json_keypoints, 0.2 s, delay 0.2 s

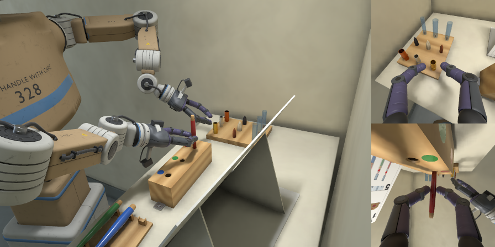R 491 11 109, 69 60 -40, -66 75 -2, 12, tips 0 -14 146, 0 14 146. L 533 190 76, 82 1 -57, 1 -100 0, 30, tips 0 24 146, 0 -23 146. Base. Camera 588 -657 509, -14 87 -47, 99 12 -7
{"right": {"points": [408.3, -61.5, 156.3, 501.9, -1.1, 109.2, 480.9, 22.7, 108.4], "thumb": [0.0, -14.4, 146.0], "index": [0.0, 13.9, 146.4]}, "left": {"points": [434.7, 189.6, 144.3, 533.3, 165.3, 75.6, 533.0, 215.5, 75.7], "thumb": [0.0, 23.8, 146.1], "index": [0.0, -23.1, 146.2]}, "base": [0.0, 0.0, 0.000]}

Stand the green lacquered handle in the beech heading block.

{"right": {"points": [368.2, -86.7, 201.5, 462.3, -55.1, 129.1, 427.1, -17.3, 119.0], "thumb": [0.0, -24.8, 146.1], "index": [0.0, 24.6, 146.5]}, "left": {"points": [434.2, 189.4, 144.7, 532.9, 164.6, 76.1, 532.6, 215.8, 76.1], "thumb": [0.0, 24.0, 146.2], "index": [0.0, -24.2, 146.2]}}
